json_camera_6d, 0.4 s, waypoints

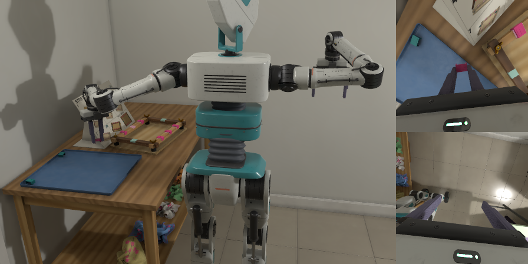R 611 -175 1844, 3 93 38, 97 6 -22, 128. L -509 39 1997, 1 92 39, 81 -23 53, 33. Base. Camera 1623, -3 -93 -38
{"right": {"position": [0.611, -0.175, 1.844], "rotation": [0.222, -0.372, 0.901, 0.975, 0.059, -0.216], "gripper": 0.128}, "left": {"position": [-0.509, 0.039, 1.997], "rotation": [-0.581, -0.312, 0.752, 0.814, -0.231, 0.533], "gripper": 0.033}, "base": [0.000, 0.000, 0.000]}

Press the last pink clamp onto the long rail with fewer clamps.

{"right": {"position": [0.611, -0.175, 1.844], "rotation": [0.222, -0.372, 0.902, 0.975, 0.059, -0.216], "gripper": 0.128}, "left": {"position": [-0.403, -0.004, 2.043], "rotation": [-0.185, -0.373, 0.909, 0.982, -0.095, 0.161], "gripper": 0.000}, "base": [0.000, 0.000, 0.000]}
